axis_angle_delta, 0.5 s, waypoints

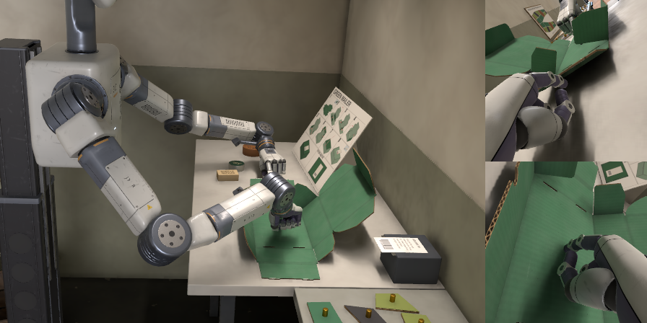R 572 -54 8, 10 3 -99, 31 95 6, 0, tips 32 78 94, 29 109 122, 5 40 64, -10 38 59, -22 38 54. L 583 336 -4, 9 -46 -88, -17 87 -47, 0, tips 32 -78 94, 31 -114 120, 5 -40 64, -10 -38 59, -22 -38 55. Base. Camera 349 -1442 745, 7 93 -35, 100 -6 5

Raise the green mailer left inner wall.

right position: -0.1 -0.3 -0.8; rotation: -0.96 0.27 0.06 1.9; index: 0.1 -0.4 0.1; middle: 0.0 0.0 0.0; ring: 0.0 0.0 0.0; little: 0.0 0.0 0.0
left position: 0.0 -2.5 5.2; rotation: 0.99 0.14 -0.02 2.7; thumb: 0.0 0.0 0.0; index: 0.0 -0.3 -0.1; middle: 0.0 0.1 0.0; ring: 0.0 0.0 0.1; little: 0.0 0.0 0.0
base: 0.0 0.0 0.0
